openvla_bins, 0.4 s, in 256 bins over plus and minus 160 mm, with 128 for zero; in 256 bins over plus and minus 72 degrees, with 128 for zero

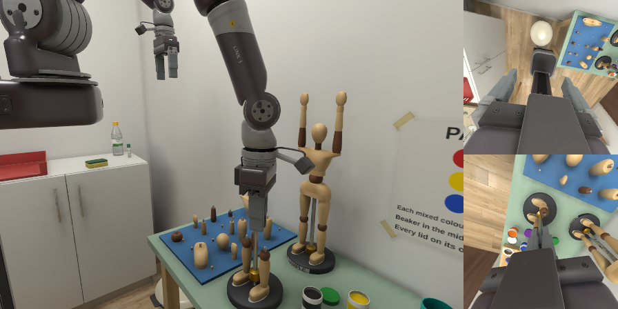R 53 137 501, 0 98 21, 37 -19 91, 9. L -228 -278 872, 0 98 21, 61 16 -77, 94. Base. Camera 400, 0 -98 -21

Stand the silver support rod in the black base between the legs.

127 133 128 128 128 128 1 128 128 128 128 128 128 255 128 128 128
